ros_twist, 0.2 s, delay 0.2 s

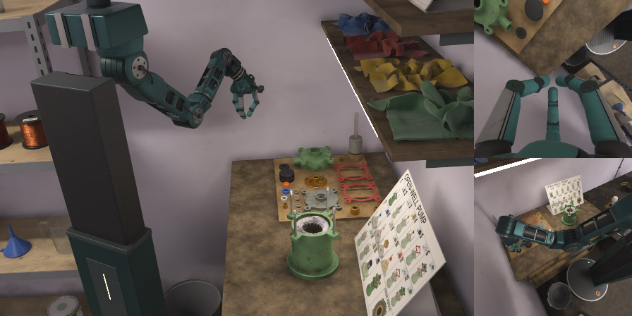R 602 -72 285, 0 0 -100, -69 72 0, 12, tips 0 -14 152, 12 7 152, -13 7 152. Base. Camera -928 -946 1041, 75 46 -47, 48 -87 -8

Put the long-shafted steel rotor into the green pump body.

twist: {linear: {x: -0.012, y: -0.110, z: 0.003}, angular: {x: 0.00, y: 0.00, z: 0.02}}
gripper: {position: 0.012}
thumb: {thumb_x: 0.000, thumb_y: 0.000, thumb_z: 0.000}
index: {index_x: 0.000, index_y: 0.000, index_z: 0.000}
middle: {middle_x: 0.000, middle_y: 0.000, middle_z: 0.000}
cmd_vel: {linear: {x: 0.000, y: 0.000}, angular: {z: 0.00}}
